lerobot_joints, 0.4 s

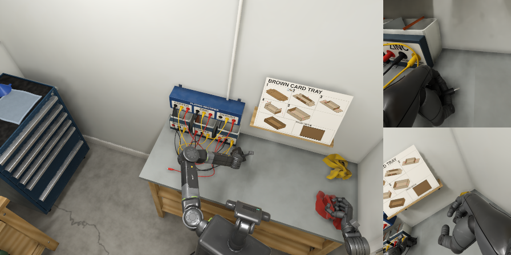R joints 119 89 -69 123 102 -55 87, 427 -262 372, 31 85 -43, 94 -34 0, 10, tips 18 29 106, 18 65 108, 6 43 74, -10 40 66, -21 39 59. L joints 107 42 -120 96 42 -56 137, 645 230 -4, 38 -34 -86, -67 -75 0, 0, tips 18 -35 105, 19 -57 107, 6 -43 72, -9 -40 64, -21 -39 58. Torso joints 199. Base. Camera -315 -30 1602, 48 34 -81, 56 -83 -1
{"right_j1.pos": 119.2, "right_j2.pos": 88.8, "right_j3.pos": -69.5, "right_j4.pos": 123.2, "right_j5.pos": 102.0, "right_j6.pos": -54.8, "right_j7.pos": 86.9, "right_grip.pos": 10, "right_thumb_x.pos": 17.7, "right_thumb_y.pos": 29.4, "right_thumb_z.pos": 106.0, "right_index_x.pos": 17.5, "right_index_y.pos": 64.5, "right_index_z.pos": 107.8, "right_middle_x.pos": 6.4, "right_middle_y.pos": 43.3, "right_middle_z.pos": 73.7, "right_ring_x.pos": -10.0, "right_ring_y.pos": 40.1, "right_ring_z.pos": 66.0, "right_little_x.pos": -21.3, "right_little_y.pos": 38.5, "right_little_z.pos": 59.1, "left_j1.pos": 106.8, "left_j2.pos": 42.0, "left_j3.pos": -120.0, "left_j4.pos": 96.0, "left_j5.pos": 41.6, "left_j6.pos": -56.1, "left_j7.pos": 137.3, "left_grip.pos": 0, "left_thumb_x.pos": 18.0, "left_thumb_y.pos": -35.0, "left_thumb_z.pos": 105.4, "left_index_x.pos": 18.5, "left_index_y.pos": -57.2, "left_index_z.pos": 107.0, "left_middle_x.pos": 5.9, "left_middle_y.pos": -43.1, "left_middle_z.pos": 71.5, "left_ring_x.pos": -9.5, "left_ring_y.pos": -40.1, "left_ring_z.pos": 63.6, "left_little_x.pos": -21.1, "left_little_y.pos": -39.1, "left_little_z.pos": 57.7, "t1.pos": 199.2, "forward.pos": 0.0, "left.pos": 0.0, "turn_left.pos": 0.0}

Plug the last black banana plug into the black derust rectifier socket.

{"right_j1.pos": 119.2, "right_j2.pos": 88.8, "right_j3.pos": -69.5, "right_j4.pos": 123.2, "right_j5.pos": 102.1, "right_j6.pos": -54.8, "right_j7.pos": 86.9, "right_grip.pos": 10, "right_thumb_x.pos": 16.8, "right_thumb_y.pos": 29.4, "right_thumb_z.pos": 105.9, "right_index_x.pos": 17.3, "right_index_y.pos": 64.2, "right_index_z.pos": 107.7, "right_middle_x.pos": 6.4, "right_middle_y.pos": 43.9, "right_middle_z.pos": 73.0, "right_ring_x.pos": -10.0, "right_ring_y.pos": 40.1, "right_ring_z.pos": 65.6, "right_little_x.pos": -21.1, "right_little_y.pos": 38.5, "right_little_z.pos": 58.8, "left_j1.pos": 108.2, "left_j2.pos": 42.7, "left_j3.pos": -119.4, "left_j4.pos": 97.0, "left_j5.pos": 43.5, "left_j6.pos": -56.8, "left_j7.pos": 135.4, "left_grip.pos": 0, "left_thumb_x.pos": 19.0, "left_thumb_y.pos": -44.1, "left_thumb_z.pos": 101.0, "left_index_x.pos": 20.3, "left_index_y.pos": -46.7, "left_index_z.pos": 102.1, "left_middle_x.pos": 6.0, "left_middle_y.pos": -43.1, "left_middle_z.pos": 66.7, "left_ring_x.pos": -9.5, "left_ring_y.pos": -40.1, "left_ring_z.pos": 60.2, "left_little_x.pos": -20.0, "left_little_y.pos": -40.0, "left_little_z.pos": 54.4, "t1.pos": 199.2, "forward.pos": 0.0, "left.pos": 0.0, "turn_left.pos": 0.0}
